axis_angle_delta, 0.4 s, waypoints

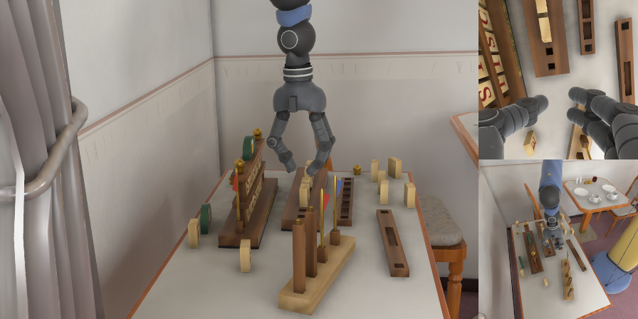R 721 -299 165, -3 1 -100, -87 49 3, 25, tips 0 -25 176, 15 23 178, -15 23 178. Base. Camera 978 855 541, -10 -95 -29, -99 12 -5

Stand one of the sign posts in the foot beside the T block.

position: 4.1 15.4 3.8; rotation: 0.02 0.02 -1.00 20.5; gripper: 2.4; thumb: 0.0 0.0 0.0; index: 0.0 0.0 0.0; middle: 0.0 0.0 0.0
base: 0.0 0.0 0.0
